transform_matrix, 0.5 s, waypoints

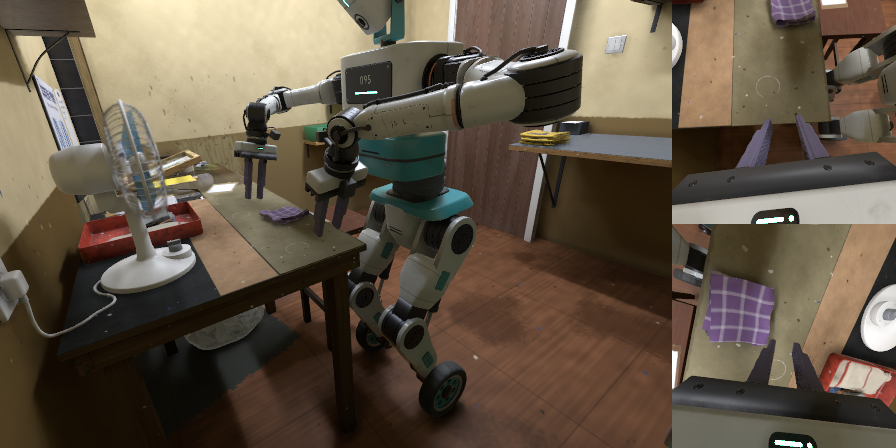R 422 -257 840, 24 8 -97, 95 20 25, 32. L 367 129 839, -1 -43 -90, -99 -10 6, 44. Base. Camera 707 749 1134, -47 -80 -38, -85 53 -6
right matrix: -0.218 0.947 0.236 0.422 0.975 0.204 0.083 -0.257 0.031 0.248 -0.968 0.840; gripper: 0.032
left matrix: 0.119 -0.993 -0.013 0.367 -0.899 -0.102 -0.426 0.129 0.422 0.062 -0.905 0.839; gripper: 0.044
base: 0.000 0.000 0.000

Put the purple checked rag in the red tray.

right matrix: -0.401 0.637 0.658 0.406 0.916 0.259 0.307 -0.283 0.025 0.726 -0.687 0.838
left matrix: 0.081 -0.997 -0.007 0.360 -0.902 -0.070 -0.426 0.033 0.424 0.041 -0.905 0.837
